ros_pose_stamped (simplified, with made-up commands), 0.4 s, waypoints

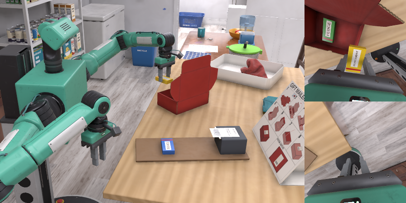R 330 -399 163, -1 0 -100, -44 -90 0, 28. L 511 360 172, -1 0 -100, -65 -76 1, 47. Base. Camera 584 -1359 838, -7 90 -42, 100 8 1
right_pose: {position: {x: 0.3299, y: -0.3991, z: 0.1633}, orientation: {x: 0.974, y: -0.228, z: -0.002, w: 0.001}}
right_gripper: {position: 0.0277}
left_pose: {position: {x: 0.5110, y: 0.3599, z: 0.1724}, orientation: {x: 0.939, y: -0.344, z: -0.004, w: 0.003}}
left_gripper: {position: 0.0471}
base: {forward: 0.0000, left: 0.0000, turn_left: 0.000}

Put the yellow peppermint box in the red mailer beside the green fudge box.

right_pose: {position: {x: 0.3295, y: -0.3990, z: 0.1634}, orientation: {x: 0.974, y: -0.228, z: -0.002, w: 0.001}}
left_pose: {position: {x: 0.5956, y: 0.3908, z: 0.1086}, orientation: {x: 0.919, y: -0.395, z: 0.000, w: 0.000}}
left_gripper: {position: 0.0371}
base: {forward: 0.0000, left: -0.0001, turn_left: 0.000}
